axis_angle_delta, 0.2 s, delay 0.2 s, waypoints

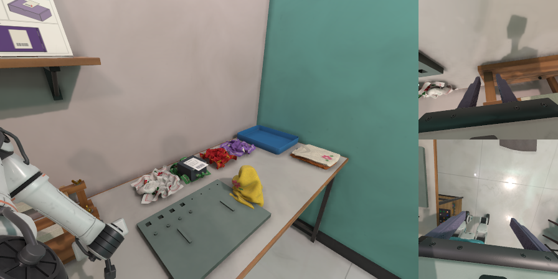R 416 -145 416, 0 0 -100, 0 -100 0, 128. L 155 666 54, -1 78 -62, -100 -1 0, 44. Base. Head 49 24. Camera 131 69 613, 60 69 -41, 75 -66 0

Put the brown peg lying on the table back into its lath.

right position: 0.0 -0.1 0.0
left position: 0.1 -2.4 1.6; rotation: 0.73 -0.37 -0.57 0.8; gripper: 2.8
base: 0.0 0.0 0.0
